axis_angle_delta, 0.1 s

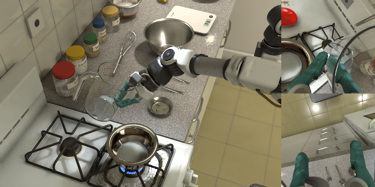R 339 -33 206, 0 0 -100, 0 100 0, 72. L 708 256 223, 66 49 -57, 69 -69 22, 2. Camera 405 854 939, 26 -65 -72, -93 -36 -1

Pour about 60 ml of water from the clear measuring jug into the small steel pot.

right position: 0.0 0.0 0.0; rotation: 0.70 -0.71 -0.02 0.1
left position: -0.1 -3.8 -0.6; rotation: -0.66 0.75 0.06 8.9; gripper: 0.0
